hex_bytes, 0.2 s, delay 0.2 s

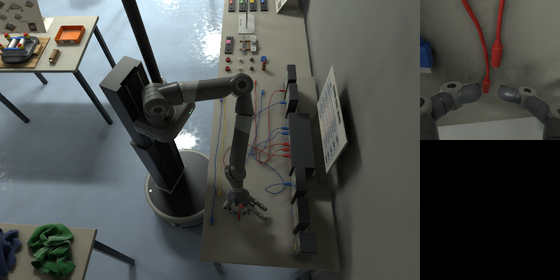R 29 1485 436, 6 89 -45, 99 -12 -11, 21, tips 0 -23 158, 30 125 157, 0 21 160, -30 125 157. Base. Camera 1507, -7 86 51, 100 8 0

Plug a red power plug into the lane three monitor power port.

80E7FD827800800800DC7800800800800800800800800800800800800800800800
